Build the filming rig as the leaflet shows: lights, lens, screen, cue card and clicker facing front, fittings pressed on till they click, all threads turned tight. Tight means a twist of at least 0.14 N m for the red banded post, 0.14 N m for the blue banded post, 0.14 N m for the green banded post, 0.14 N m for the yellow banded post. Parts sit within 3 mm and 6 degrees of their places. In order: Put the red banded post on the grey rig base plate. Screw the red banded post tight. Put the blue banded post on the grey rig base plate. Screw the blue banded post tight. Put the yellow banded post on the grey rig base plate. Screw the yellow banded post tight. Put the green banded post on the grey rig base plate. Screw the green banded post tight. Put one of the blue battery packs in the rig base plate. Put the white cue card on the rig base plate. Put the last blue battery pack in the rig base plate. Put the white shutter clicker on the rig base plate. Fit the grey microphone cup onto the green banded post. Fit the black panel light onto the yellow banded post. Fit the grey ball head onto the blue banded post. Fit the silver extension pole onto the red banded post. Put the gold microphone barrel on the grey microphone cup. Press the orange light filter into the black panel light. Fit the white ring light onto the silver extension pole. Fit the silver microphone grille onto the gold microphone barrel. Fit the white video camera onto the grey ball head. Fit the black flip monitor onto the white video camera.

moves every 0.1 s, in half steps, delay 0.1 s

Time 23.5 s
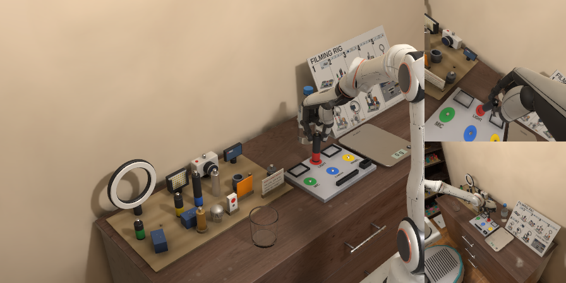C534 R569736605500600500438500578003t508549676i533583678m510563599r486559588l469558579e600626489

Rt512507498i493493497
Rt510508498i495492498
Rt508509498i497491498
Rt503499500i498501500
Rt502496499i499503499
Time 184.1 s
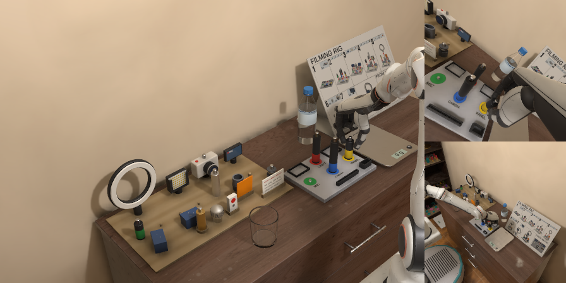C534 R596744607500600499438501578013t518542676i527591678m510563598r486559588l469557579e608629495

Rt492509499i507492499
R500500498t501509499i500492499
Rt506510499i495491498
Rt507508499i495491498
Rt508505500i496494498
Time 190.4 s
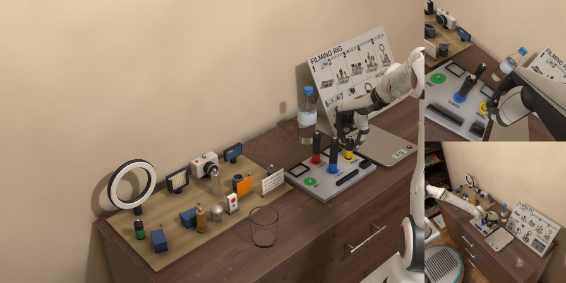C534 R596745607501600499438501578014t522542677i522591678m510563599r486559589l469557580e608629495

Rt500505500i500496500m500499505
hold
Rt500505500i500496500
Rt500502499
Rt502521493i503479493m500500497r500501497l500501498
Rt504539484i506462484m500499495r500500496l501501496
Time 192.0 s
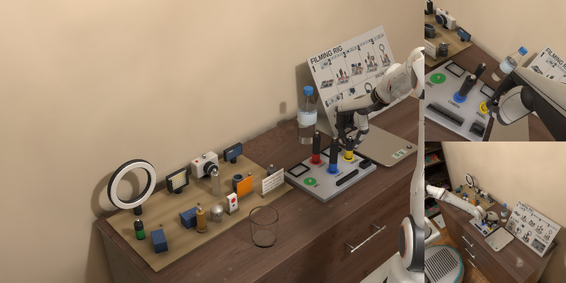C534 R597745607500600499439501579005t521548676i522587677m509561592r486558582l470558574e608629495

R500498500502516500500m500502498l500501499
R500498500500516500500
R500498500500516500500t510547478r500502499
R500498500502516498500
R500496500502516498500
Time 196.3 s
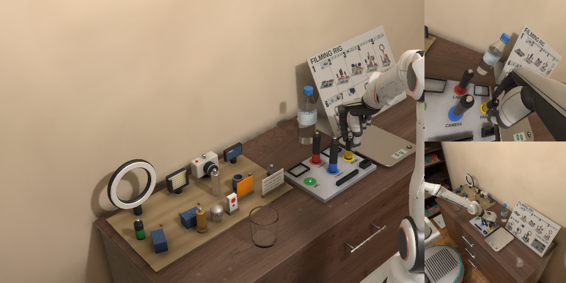C534 R596745607500600499483501599020t521537677i522596678m509561602r486556590l469557581e603626488

Rm500501503l500500502
R500496498r500501502l500499502
R500486498r500501502
R500472500l501499501
R500452500
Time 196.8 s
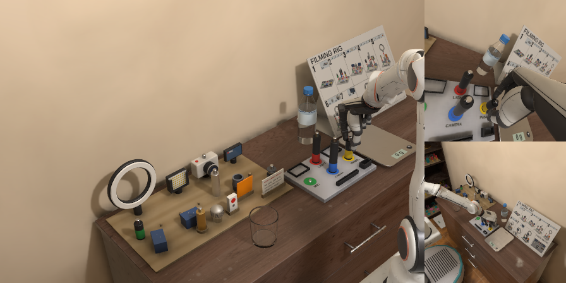C534 R596743607500600499483501599020t521538677i522596678m509561605r486557593l469556584e603626487

R498436496
R483420489
R466416481500498500500
R444422472
R425434464498496500500t500496500i500503500
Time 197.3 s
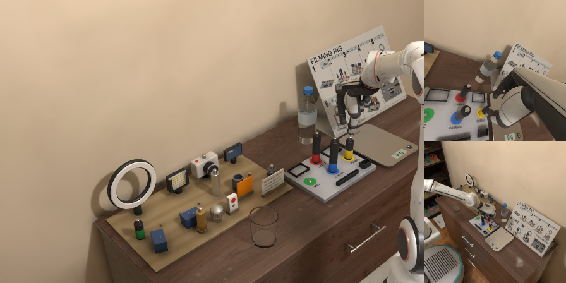C534 R591724604500600500483500598020t521538677i522596678m509561605r486557594l470555585e602622478

R412450457t500495500i500504500
R408460455500496500500
R404466453500494500500
R406474451
R406478453498496500500
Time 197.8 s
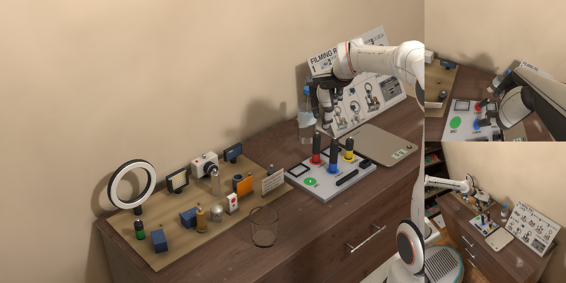C534 R567712593501600500479500598026t521533677i522600678m509562605r486557594l470555585e600620465

R402480452498494502500
R402484452
R404488451498496502500
R402492452500494502500
R404494453
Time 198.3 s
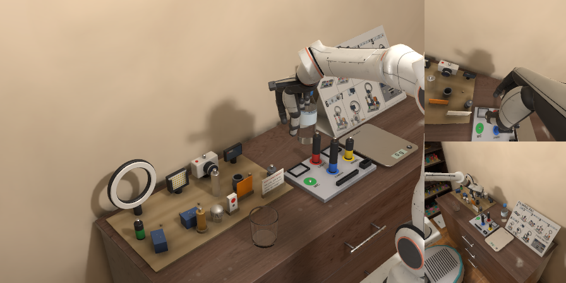C534 R540708581501600500476500597027t521533677i522600678m509562605r486557594l470555585e599620461

R404498453498496500500
R404500451498494500500
R404506451498494502500
R402508452
R404512453500496502500
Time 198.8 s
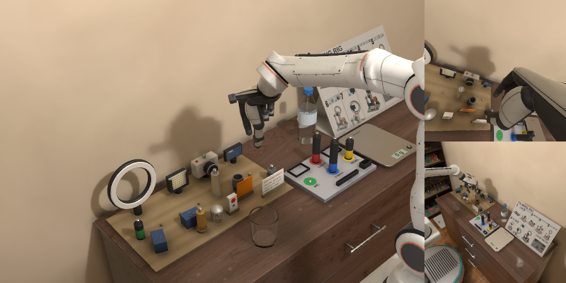C534 R513709568501600500472501596027t521533677i522600678m509562605r486557594l470555585e595620463

R406514453500494502500
R406518451498494502500
R408520453498496502500
R408526455500496502500
R408530455500496502500
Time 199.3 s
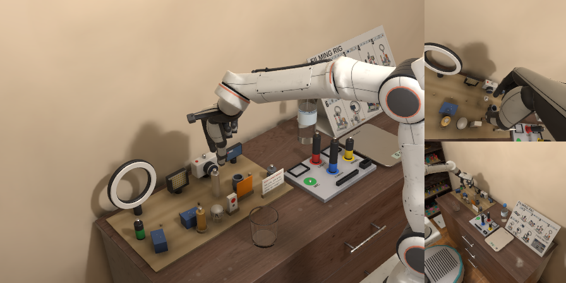C534 R486714556501600500468501595027t521533677i522600678m509562605r486557594l470555585e584622468

R408532453500496502500
R410534455500496502500t500501500i499499500
R410536455500494502500
R412536455i500499500
R410536455500496502500
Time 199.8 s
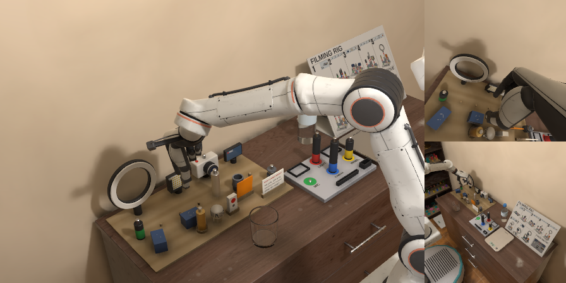C534 R461723544502600500464500593026t521534677i521600678m509562605r486557594l470555585e568628471

R410536455500496502500
R410536455500494504500
R416534459
R427536464498496502500
R446538472
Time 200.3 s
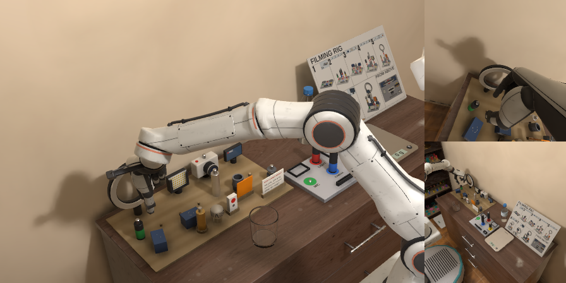C534 R436734532501600500461500592025t521534677i522599678m509562605r486557594l470555585e549639472

R471534484
R492524497
R502510502
hold
hold
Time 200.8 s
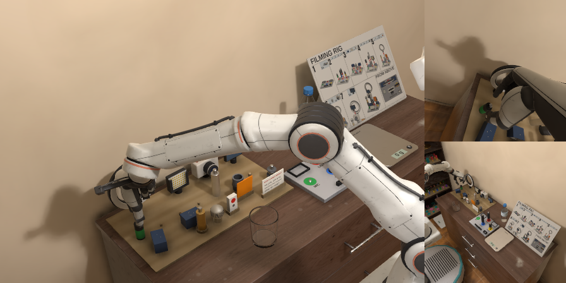C534 R430741529501600500461501592025t521534677i522599678m509562605r486557594l470555585e542645472

hold
hold
R504496502
R506496502
hold
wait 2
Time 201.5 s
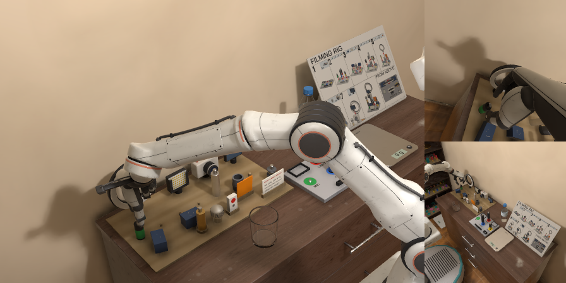C534 R431741530501600500461501592025t521534677i522599678m509562605r486557594l470555585e543645472

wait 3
R504508500502500502500t500501500i500501500
R504520498t500506499i500495499m500500499r500500499l500500499
R504532496500498502500t500502500i500499500m500500501r499500500l501500500
R502536496t500504499i500497499m500501500l500500499
R504532498t501511498i501490498m500500497r500500497l500501497
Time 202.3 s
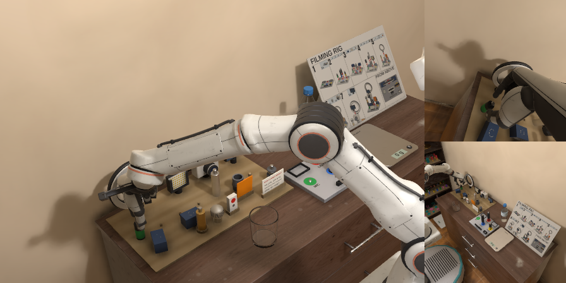C534 R431746529500600500460500592021t521537676i522598678m509561605r486557594l470555584e542645472

R504524500t500499500i500501500m499500500r501500500l500500501
R504510500t500505499i500496500m500500499r500500499l501500499
R502500500t499493502i499504502m500500503r500500502l500500502
Ri499502501l500500501
Rt500499501i499501501
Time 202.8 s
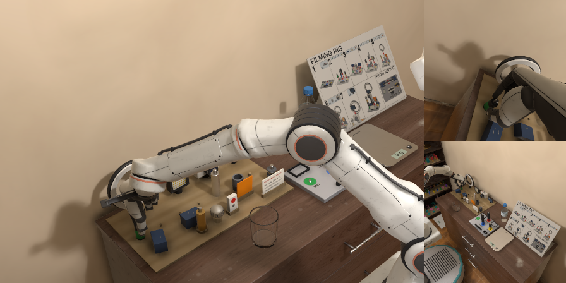C534 R431751529500600500460500591017t521540676i522595678m509561605r486557593l470556584e541647472

Rt500506500i499495500
hold
Rt500505500i500494500
Rt500504500i501494500
Rt500504500i501494500
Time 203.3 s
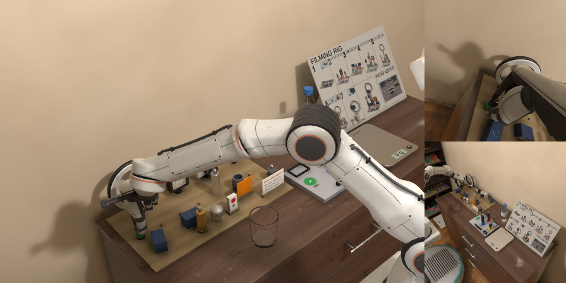C534 R431751529500600500460500591010t521544677i521591678m509561606r486557594l470556585e541647472

Rt500500499i500498499
Rt501508497i501491497m500500498r500500498l501500498
Rt501516495i502484495m500499495r500500496l501500496
Rt502522493i503480493r500500496
Rm500500495r500500496l501501496
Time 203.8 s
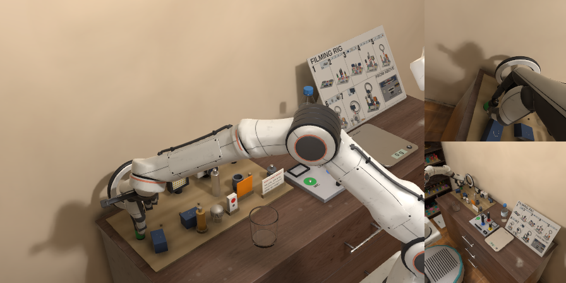C534 R431751529500600500460500591007t522545676i522587678m509561603r486557591l470556582e541647472

Rm500500495r500500496l501501496
Rr500500496
Rm500500496r500501496l500501497
Rm500500496r499501496l500501497
R502494500
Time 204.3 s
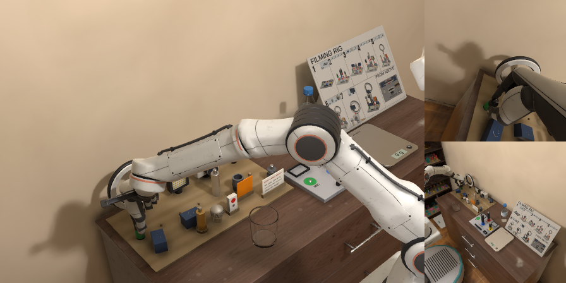C534 R431751529500600500460500591007t522546676i522587678m509561596r486557585l470557576e541647472

R502484500m500500496r499501496l500501497
R506470502
R519458507500498500500t502520494m500501497r500502498l500501498
R535452513500494500500
R562450523500490500500m500502498r500502499
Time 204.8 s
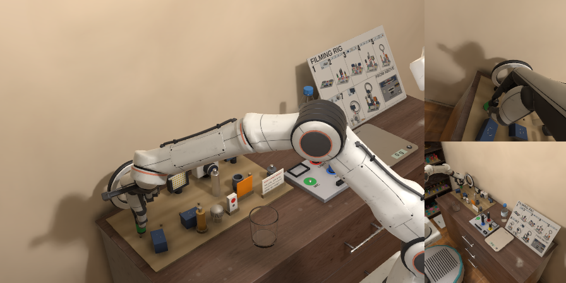C534 R433744530500600501459499591007t522546676i522587678m510562591r486559580l469559573e543644472

R587452533500486500500
R597454536500484500500
R599458538498484498500
R601460538498482498500
R601462538500482500500
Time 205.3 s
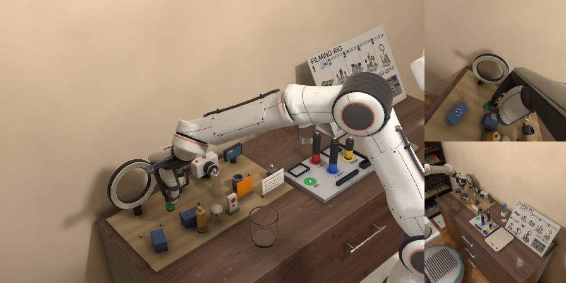C534 R456732539500600500446499584008t522546676i522587678m510564589r486560580l469559572e563630472

R603464540500484500500
R604466542500484498500
R603470540498482498500
R605474540498482498500
R606478542500482498500
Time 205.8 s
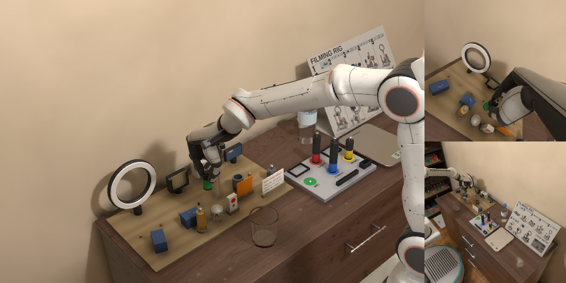C534 R484724549499600500433499574008t522546676i522587678m510564589r486560580l469559572e584622468

R606482542500482498500
R608490542500482498500
R608496542500482498500
R606504542500482498500
R604510542498482498500
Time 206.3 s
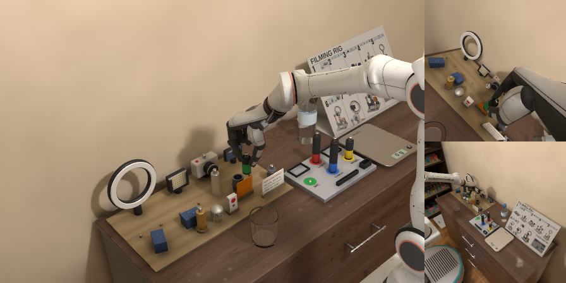C534 R513721560499600501421499562008t522546676i522587678m510564589r486560580l469559572e596620463

R604520542500482498500
R602526540500482498500
R601532538500482498500
R603536540500482496500
R599542538500482496500
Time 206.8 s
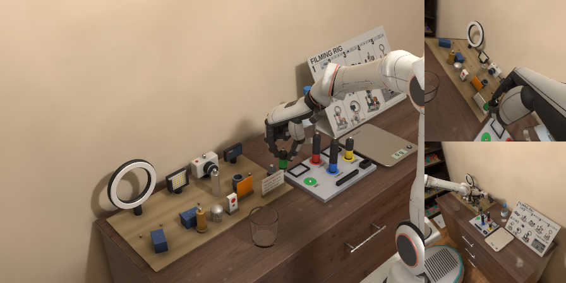C534 R540727571498600501412498548008t522546676i522587678m510564589r486560580l469559572e598620468

R591548535500482498500
R574556528500486498500
R552558520500492498500
R527548510500496498500
R508530501
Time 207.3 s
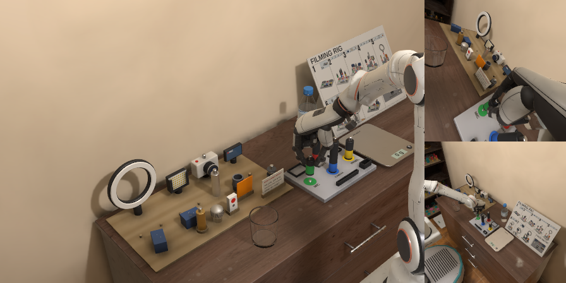C534 R560742578499600500407499537008t522546676i522587678m510564589r486560580l469559572e600624482

R500512498
hold
hold
hold
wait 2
R500500496
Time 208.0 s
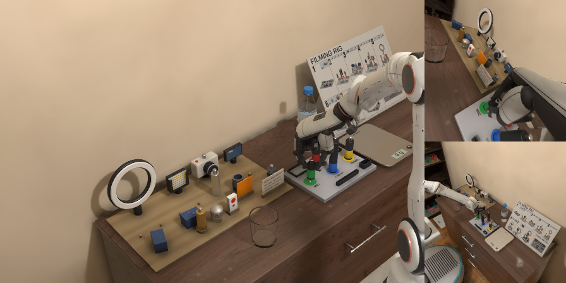C534 R560744579499600500407499537008t522546676i522587678m510564589r486560580l469559572e600625484

hold
hold
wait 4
R498504500
R498508502
R498506502
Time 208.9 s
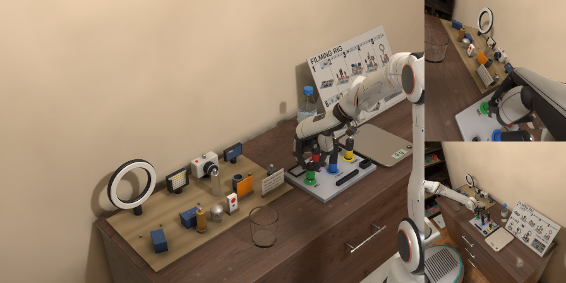C534 R560745578499600500407499537008t522546676i522587678m510564589r486560580l469559572e600625485

hold
hold
R502498498
hold
hold
hold
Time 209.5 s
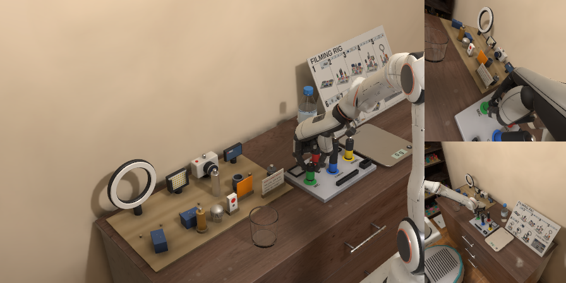C534 R560746579499600500407499537008t522546676i522587678m510564589r486560580l469559572e600625485

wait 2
R500500500
R500502500
R500504498
R502506498
R502508498
R500506498
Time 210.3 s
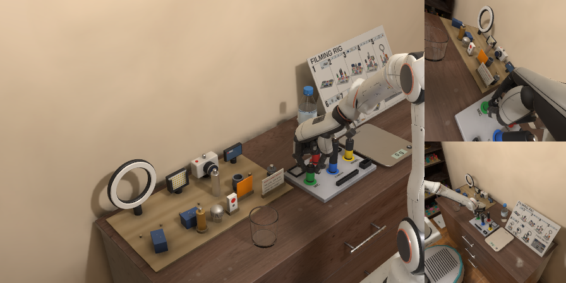C534 R560747579499600500407499537008t522546676i522587678m510564589r486560580l469559572e600625486

R500498498
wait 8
Rt501503499i501497499m500500502r500500501l500500501
Rt500496500i500504500m500500503r500499503l500499502
Rt498496500i502504500m500499504r500499504l501499503
Rt492498500i507502500m500499504l501499503
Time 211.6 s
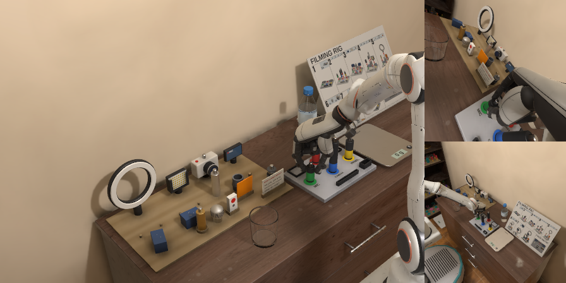C534 R560747579499600500407499537012t522543676i522589678m510564592r486559582l469558574e600625486

Rt486503500i513497500r500500503l501500503
Rt484507500i515493500m500500503
Rt489509500i510492500r500499502
Rt498509499i503492499r500499502l500499501
Rt505509499i497491498m500500501
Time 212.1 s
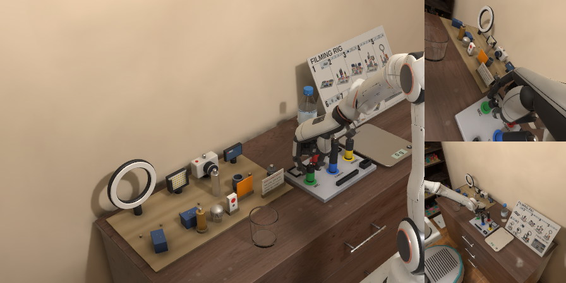C534 R560747579499600500407499537002t503549676i540583678m510563596r486558586l469558578e600625486

Rt508509499i495491498m500500501l501500501
Rt508506500i496494499m500500502r500500501l501500501
Rt508505500i496495499
Rt509504499i495496498
Rt510504498i494496497
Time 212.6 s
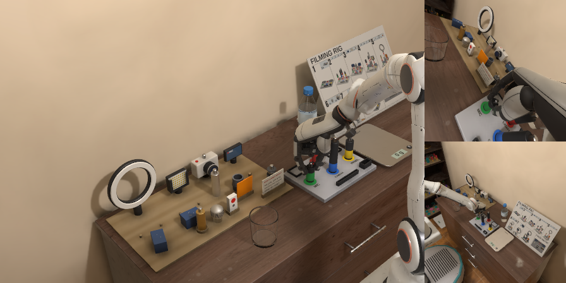C534 R560747579499600500407499537000t506552676i536581678m510563599r486558588l470557579e600625486

Rt511504498i493496497l500500501
Rt512506498i493495497r500500501
Rt512507498i493494497
Rt511508498i494493498
Rt509509498
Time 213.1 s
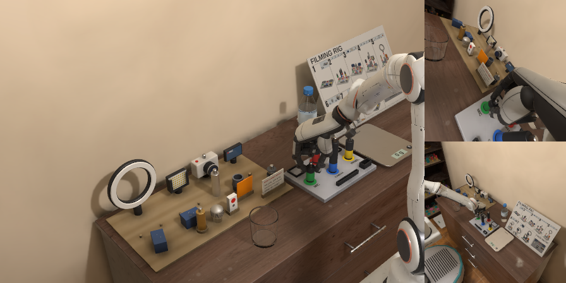C534 R560747579499600500407499537007t516546676i526587678m510563599r486558589l469557580e600625486

Rt504500500i497500500
Rt502497499i499503499
Rt501496499i500504499
Rt496498500i505502500
Rt489501500i511499500
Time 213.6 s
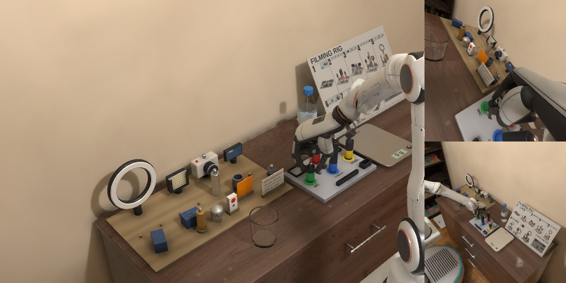C534 R560747579499600500407499537013t521542676i522590677m510563599r486558589l469557580e600625486

Rt484506500i515494500
Rt486509500i513492500m500500501
Rt494509500i506492500
Rt502509500i499492499
Rt507510499i495491498
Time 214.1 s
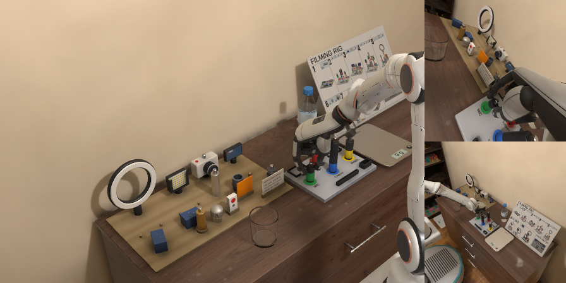C534 R560747579499600500407499537000t503551676i540582678m510563600r486558589l469557580e600625486

Rt508506499i495493498
Rt508505499i496495498
Rt509504499i496495498
Rt510504499i495496498
Rt511504499i494496498
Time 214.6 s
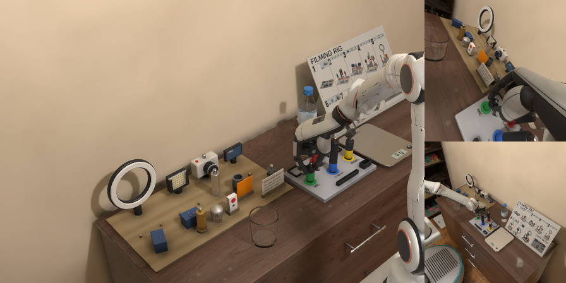C534 R560747579499600500407499537000t507551676i535581678m510563600r486558589l469557580e600625486

Rt512505498i493495497
Rt512506498i493494497
Rt512508497i494493497
R502498498t510509498i495492498
Rt505500500i496500500
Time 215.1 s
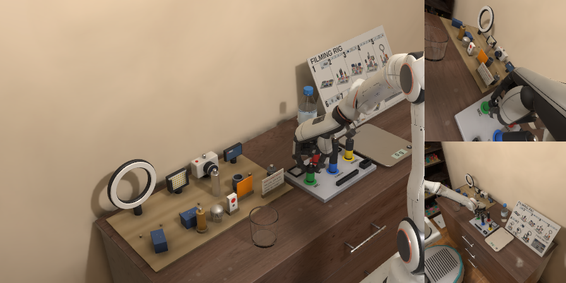C534 R560747579499600500407499537008t518545676i525587678m510563600r486558589l469557580e600625486

Rt503498500i498502500
Rt502496499i500504499
Rt498497499i503503499
Rt491500500i509501500
Rt485505500i514496500
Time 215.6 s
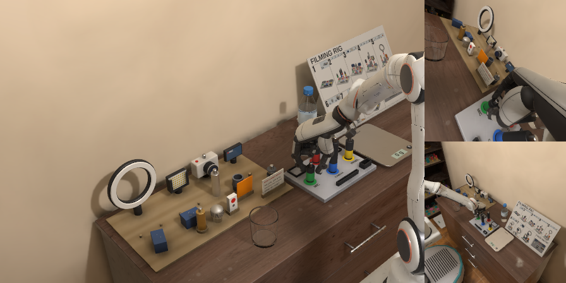C534 R560747579499600500407499537014t520541676i524591677m510563600r486558589l469557580e600625486

Rt484509500i514492500
Rt491509500i509492500
Rt499509499i501492499
Rt506509499i496491498
Rt508509499i495491498
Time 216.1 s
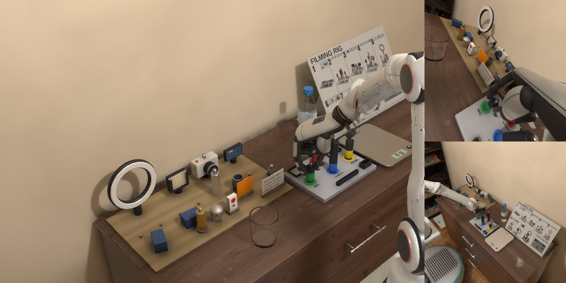C534 R560747579499600500407499537000t504553676i539581677m510563600r486558589l469557580e600625486

Rt508505500i496494499
Ri495495498
Rt510504499i495495498
Rt511504498i494495497
Rt512504498i494495497
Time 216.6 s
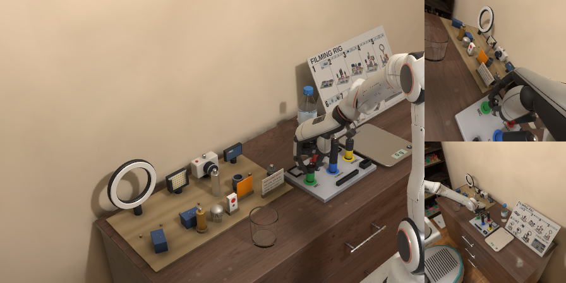C534 R560747579499600500407499537001t507551676i534583678m510563600r486558589l469557580e600625486

Rt513505498i493494497
Rt512507498i493493497
Rt511508498i494492498
hold
Rt503499500i498501500
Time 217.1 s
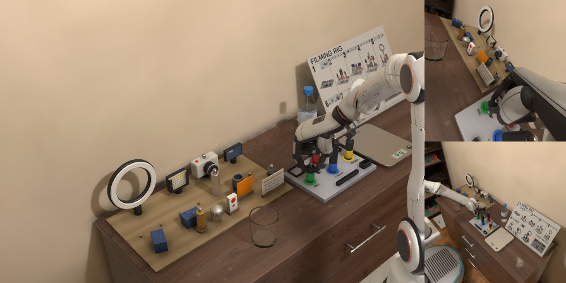C534 R560747579499600500407499537008t519545677i523587678m510563600r486558589l469557580e600625486

Rt502496499i500504499
R500500498t500496499i501504499
Rt494498500i506502500
Rt487503500i512498500
Rt484507500i515493500
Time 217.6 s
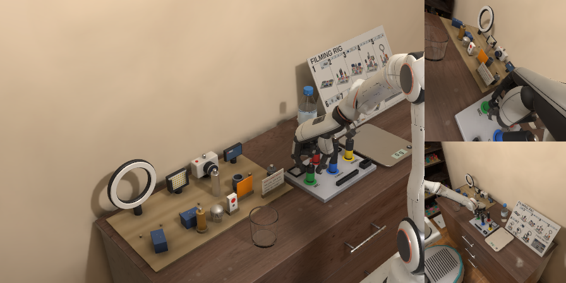C534 R560748579499600500407499537014t517541676i526591678m510563600r486558589l469557580e600625486

Rt488509500i511491500
Rt496509500i504492500
Rt504509499i498491498
Rt507509499i495491498
Rt508506499i495494498
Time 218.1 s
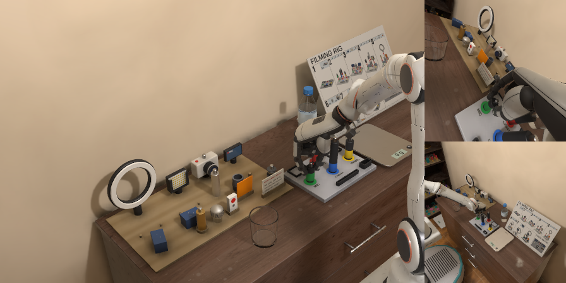C534 R560748579500600500407499537000t505553676i539580677m510563600r486558589l469557580e600625486

Rt508505500
Rt509504500i496495498
Rt510504499i495495498
Rt511504498i493495497
Rt512505498i492495497
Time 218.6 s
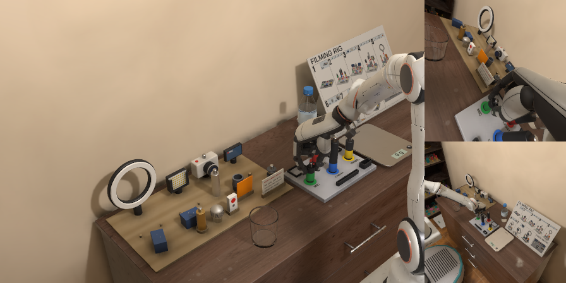C534 R560747579499600500407499537002t508550676i534583678m510563600r486558589l469557580e600625486

Rt512506498i493494497
Rt511508497i494493497
Rt510509497
Rt505500500i497500500
Rt503497500i499503500
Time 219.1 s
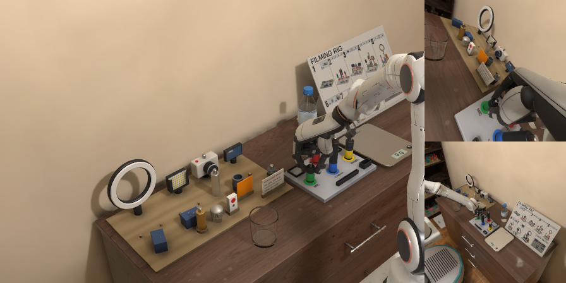C534 R560748579499600500407499537008t520545676i523587678m510563600r486558589l469557580e600625486

Rt502496500i500504500
Rt497498499i504503499
Rt490501500i510500500
Rt484506500i514495500
Rt485508500i514492500
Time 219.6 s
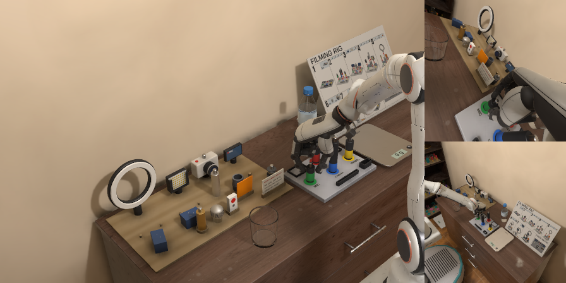C534 R560748579499600500407499537013t514542676i530590678m510563600r486558589l469557580e600625486

Rt492509500i507492500
Rt501509499i500492499
Rt506509499i495491498
Rt507508499i495491498
Rt508505500i496494499
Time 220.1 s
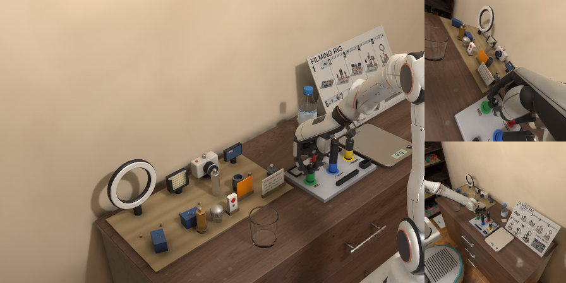C534 R560748579499600500407499537000t505553676i538580677m510563600r486558589l469557580e600625486

Rt509504499i496495498
Rt510504499i495496497
Rt511504498i494496497
Rt512505498i493495497
Rt512506498i493494497
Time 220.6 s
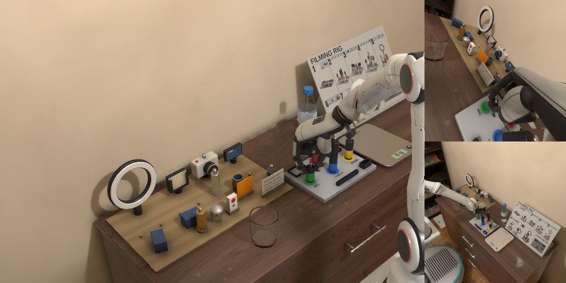C534 R560748579499600500407499537003t510549676i532584678m510563600r486558589l469557580e600625486

Rt512507498i494493497
Rt511508498i495492498
hold
Rt504498500i498502500
Rt502496499i499504499
